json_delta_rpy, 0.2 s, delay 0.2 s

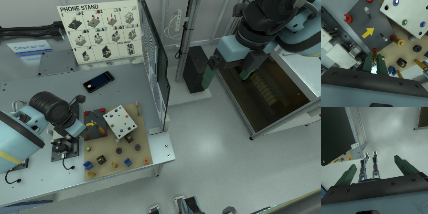R 393 -179 349, 0 0 -100, 0 -100 0, 110. L 479 298 73, -1 0 -100, -80 -60 1, 14. Base. Camera 195 80 655, 46 -18 -87, -30 -95 4

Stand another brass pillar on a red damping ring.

{"left": {"position": {"x": 0.0, "y": -0.1, "z": 0.3}, "grip": 0.26}}
